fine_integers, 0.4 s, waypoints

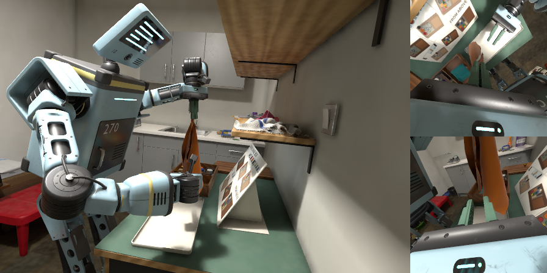R 404 -30 970, -31 94 -14, 95 32 1, 23. L 404 58 1198, 14 -13 -98, -80 -60 -3, 2. Base. Camera 613 -847 1259, -17 97 -15, 98 18 9
40359,-3047,97037,-10442,-14655,-9227,2290,40391,5839,119802,27478,-13704,2799,226,0,0,0

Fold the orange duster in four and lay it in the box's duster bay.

40496,178,96797,-9370,-15129,-8325,2290,40408,5834,119786,27470,-13703,2796,553,9,-20,-2
